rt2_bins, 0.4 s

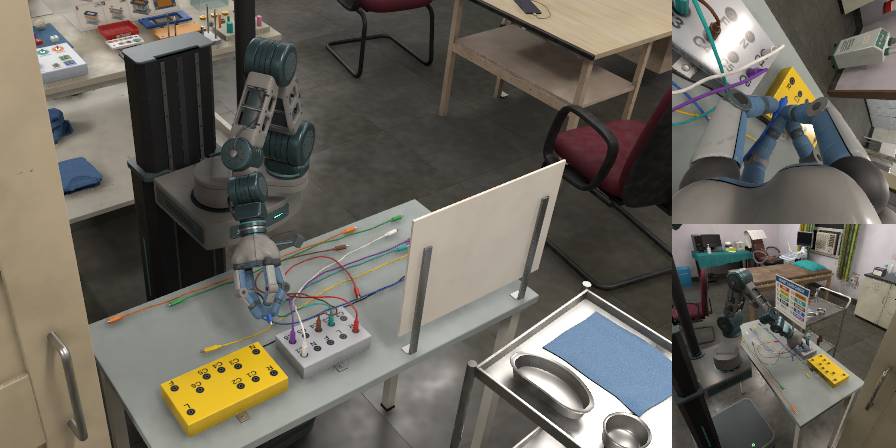R 487 -172 119, 63 -30 -71, -15 -95 27, 15, tips 0 -23 157, 8 0 154, 0 11 159, -6 0 156. Base. Camera 1520 -892 1289, -60 53 -60, 63 77 5

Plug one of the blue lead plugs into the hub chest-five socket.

0 138 151 139 199 156 103 255 128 129 127 126 128 126 128 125 125 131 128 126 128 128 128
